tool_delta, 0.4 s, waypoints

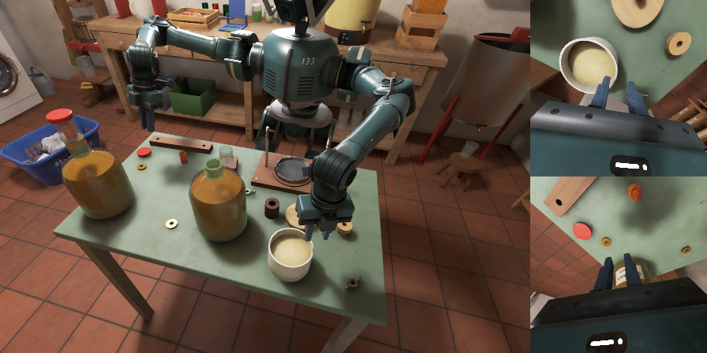R -372 473 724, -13 97 -20, 83 0 -56, 20. L 132 521 350, 0 100 0, 100 0 9, 30. Base. Camera 1400, 1 69 72, 100 -2 0

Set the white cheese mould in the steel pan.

R499499501500500500500 L498495551500500499500 B500500500
